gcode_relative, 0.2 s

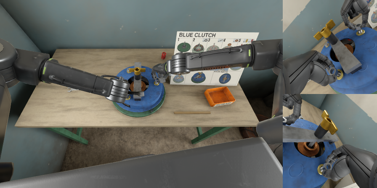R 510 -157 947, 0 0 -100, 90 44 0, 17, tips 13 21 104, 20 50 105, 6 52 105, -8 34 53, -17 33 48. L 445 11 947, 0 0 -100, -100 5 0, 16, tips 12 -23 104, 20 -53 106, 5 -51 105, -8 -34 53, -17 -33 48. Base. Camera 122 -12 1455, 52 -8 -85, -16 -99 0

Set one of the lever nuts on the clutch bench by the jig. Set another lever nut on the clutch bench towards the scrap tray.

T1 G91 G1 X-10.8 Y-24.9 Z6.5 A0.1 B0.0 C-1.8 S1.9
T1 M100 (thumb) 0.0 1.9 -0.8
T1 M100 (index) -0.1 -2.7 -0.2
T1 M100 (middle) -0.4 -3.0 -0.3
T1 M100 (ring) 0.1 -0.1 -1.1
T1 M100 (little) -0.5 0.0 -1.2
T2 G91 G1 X-5.4 Y25.4 Z5.1 A0.0 B0.0 C0.0 S1.0
T2 M100 (ring) 0.1 0.1 -1.5
T2 M100 (little) -0.3 0.0 -1.0
